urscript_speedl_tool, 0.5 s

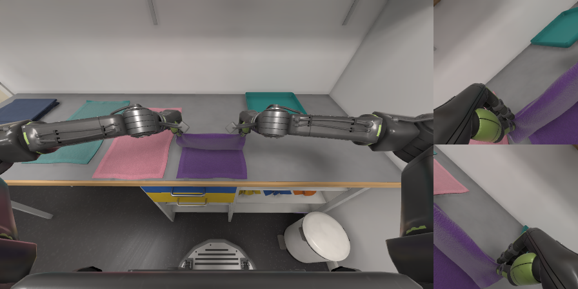R 103 401 417, -4 97 22, -16 -23 96, 0, tips 16 39 125, 22 52 126, 3 51 125, -13 47 122, -28 48 109. L -148 400 419, 5 97 23, -16 23 -96, 0, tips 16 -38 125, 22 -52 126, 4 -50 126, -13 -48 121, -27 -49 109. Base. Head 0 49. Camera 1347, 0 75 66, 100 0 0

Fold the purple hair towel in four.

speedl(in_tool([0.014, -0.098, 0.085, -0.08, 0.00, -0.01]), a=5) # right
rq_move(255) # right
set_thumb([0.000, 0.000, 0.000]) # right
set_index([0.000, 0.000, 0.000]) # right
set_middle([0.000, 0.000, 0.000]) # right
set_ring([0.000, 0.000, 0.000]) # right
set_little([0.000, 0.000, 0.000]) # right
speedl(in_tool([0.009, 0.096, 0.085, 0.09, -0.01, 0.01]), a=5) # left
rq_move(255) # left
set_thumb([0.000, 0.000, 0.000]) # left
set_index([0.000, 0.000, 0.000]) # left
set_middle([0.000, 0.000, 0.000]) # left
set_ring([0.000, 0.000, 0.000]) # left
set_little([0.000, 0.000, 0.000]) # left
set_base([0.000, 0.000, 0.000])
set_head([0.00, 0.00])
